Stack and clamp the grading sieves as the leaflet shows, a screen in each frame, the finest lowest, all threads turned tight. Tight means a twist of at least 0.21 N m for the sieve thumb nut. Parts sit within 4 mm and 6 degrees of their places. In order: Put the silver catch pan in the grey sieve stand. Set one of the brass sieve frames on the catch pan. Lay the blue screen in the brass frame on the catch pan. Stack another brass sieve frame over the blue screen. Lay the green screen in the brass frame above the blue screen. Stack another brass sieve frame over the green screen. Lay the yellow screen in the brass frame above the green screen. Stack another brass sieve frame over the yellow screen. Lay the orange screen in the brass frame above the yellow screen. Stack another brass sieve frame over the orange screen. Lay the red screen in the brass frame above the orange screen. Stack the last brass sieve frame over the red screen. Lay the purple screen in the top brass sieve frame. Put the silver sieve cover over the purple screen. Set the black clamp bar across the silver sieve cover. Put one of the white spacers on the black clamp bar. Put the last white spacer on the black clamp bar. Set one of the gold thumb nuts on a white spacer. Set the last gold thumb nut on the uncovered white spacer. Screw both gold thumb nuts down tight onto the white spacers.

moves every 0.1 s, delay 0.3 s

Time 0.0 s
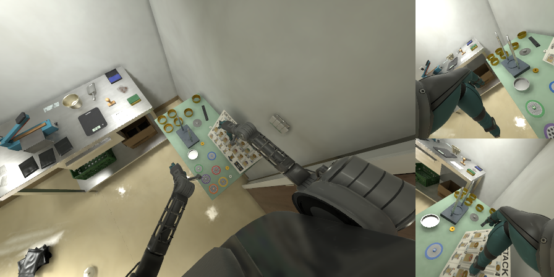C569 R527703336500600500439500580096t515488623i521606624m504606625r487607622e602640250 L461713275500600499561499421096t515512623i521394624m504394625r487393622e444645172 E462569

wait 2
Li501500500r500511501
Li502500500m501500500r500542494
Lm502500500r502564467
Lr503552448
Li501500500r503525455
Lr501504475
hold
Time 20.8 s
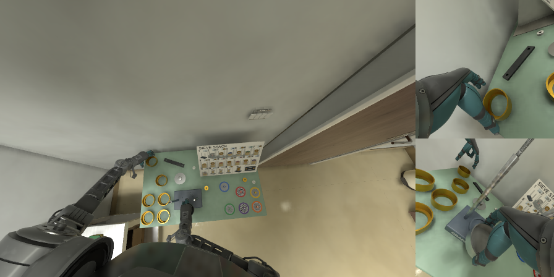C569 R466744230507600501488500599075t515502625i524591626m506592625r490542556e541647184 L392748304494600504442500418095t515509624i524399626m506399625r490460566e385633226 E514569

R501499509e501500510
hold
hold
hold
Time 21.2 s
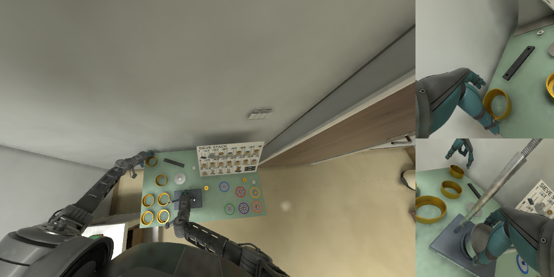C569 R466744240507600501491500600075t515502625i524591626m506592625r490542556e539647192 L392749304494600504442500418095t515509624i524399626m506399625r490460566e385633226 E514569

R501500500 L501500500
R504500500 L504500500 B499503500
R508500500 L508500500 B498507500
R510500501 L510500501 B497510500
R511500501 L511500501 B496512500
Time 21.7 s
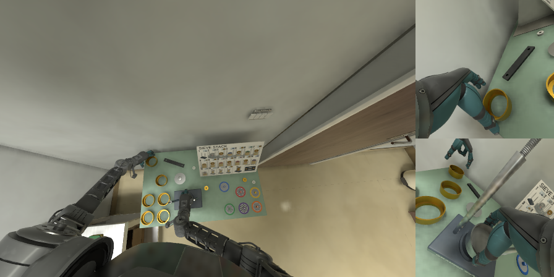C569 R466744240507600501491500600075t515502625i524591626m506592625r490542556e539647192 L393749304494600504442500418095t515509624i524399626m506399625r490460566e385633226 E514569

R512500501 L513500502 B495512500
R511500501 L511500501 B496511500
R508499501 L508500501 B497509500
R506500502
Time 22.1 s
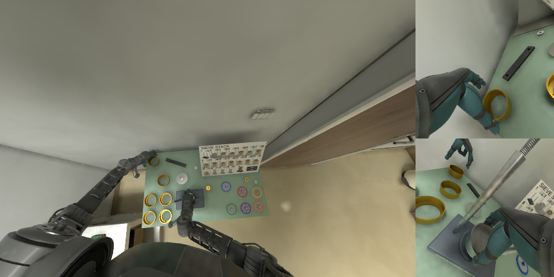C569 R469742242507600501491500600075t515502625i524591626m506592625r490542556e542646192 L396747306494600504442500418095t515509624i524399626m506399625r490460566e383631227 E514569

L502500500
hold
L501500500
R499499500
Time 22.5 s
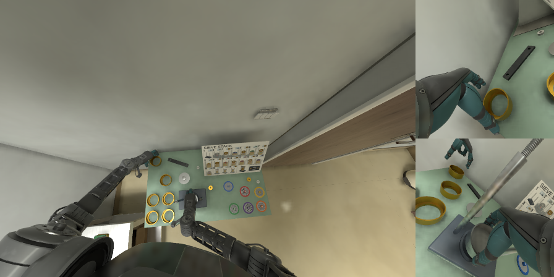C569 R476747239507600501490500599075t515502625i524591626m506592625r490542556e550651190 L402752302494600504443500418095t515509624i524399626m506399625r490460566e388636224 E514569

hold
hold
hold
R500507502499500500500 L501508501
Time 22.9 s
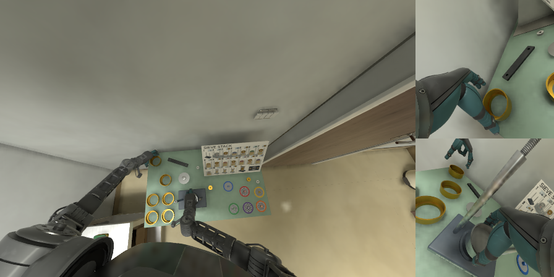C569 R476747239507600501490500599075t515502625i524591626m506592625r490542556e550651190 L402752302494600504443500418095t515509624i524399626m506399625r490460566e388636224 E514569

R499515505498500500500t499517500i499490500r500501500 L503516502
R499516505 L504522502
R500513502 L503522502t500494500i500505500m500506500
R500511499 L501521500t500488500i500511500m500512500
R500510500 L501517500t500489500i500511500m500512500
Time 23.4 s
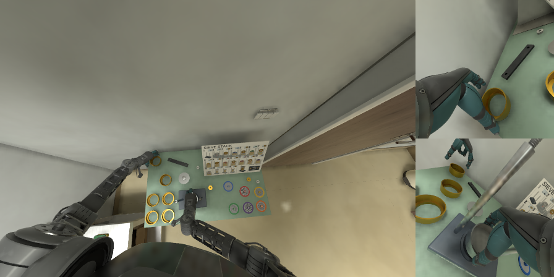C569 R476751240507600499490501599075t514502625i524591626m506592625r490543556e546651192 L403756303494600504443500418095t515508624i524399626m506399625r490460566e394640226 E514569

R499506501 L500510500t499500500i500499500m500501500
Lt500494501i500499500m500501500r500500499
Lt500485502i499503501m500504500r500500497
Rt502518500m500492500 Lt501478500i499511500m500511499
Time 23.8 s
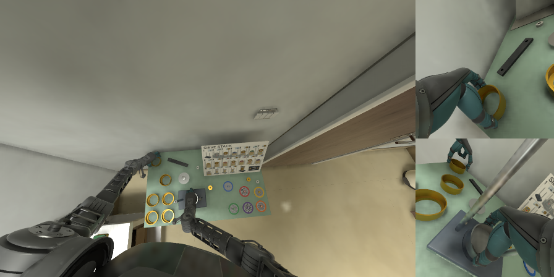C569 R476755241507600499490502599075t514502625i524591626m506592625r490543556e543650193 L403763303495600504443500418077t515500624i524408626m506408625r490460566e402643232 E514569

Rt501513500i499493500m500494500 Lr500500497
Rt500504500i500498500m500498500 Lm500512499r500500497
Rt499499500i500501500m500501500
Rt499497500i500503500m500503500 Lr500500497
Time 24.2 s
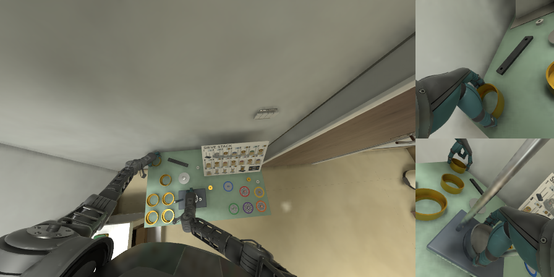C569 R476755241507600499490501599075t514502625i524591626m506592625r490543556e543650193 L403764303494600504443500418075t515497625i523407626m506407625r490460563e402644232 E514569

Rt500496501i500505500m500505500 Lt500481500r500499497
Rt501494500i500508500m500508500r500498504
Rt501496500m500506500r500499505
Rr500499505 Li500508501r500499498
Rt501500500r500499506 L500498500
